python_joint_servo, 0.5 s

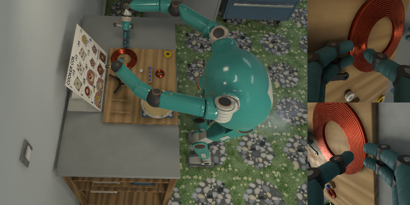R joints 98 66 -76 46 135 -84 86, 634 -318 51, 0 61 -79, 1 -79 -61, 13, tips 0 -16 145, 12 15 147, -12 14 147. L joints 116 24 -89 48 -50 54 -53, 629 -140 50, 1 -61 -79, 1 -79 61, 13, tips 0 16 145, 12 -15 146, -12 -14 146. Torso joints 382. Base. Camera 410 985 1552, 0 -51 -86, -100 -8 4
right.servo_j([1.716, 1.157, -1.318, 0.796, 2.352, -1.459, 1.499])
right.gripper.move(0.013)
right.move_thumb(0.000, -0.016, 0.145)
right.move_index(0.012, 0.015, 0.147)
right.move_middle(-0.012, 0.014, 0.147)
left.servo_j([2.031, 0.425, -1.548, 0.845, -0.875, 0.941, -0.932])
left.gripper.move(0.013)
left.move_thumb(0.000, 0.016, 0.145)
left.move_index(0.012, -0.015, 0.146)
left.move_middle(-0.012, -0.014, 0.146)
torso.move(0.382)
base.move(0.000, 0.000, 0.000)

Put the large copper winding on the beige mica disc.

right.servo_j([1.695, 1.139, -1.318, 0.797, 2.343, -1.439, 1.501])
right.move_middle(-0.012, 0.015, 0.147)
left.servo_j([2.004, 0.394, -1.542, 0.789, -0.873, 0.951, -0.965])
left.gripper.move(0.014)
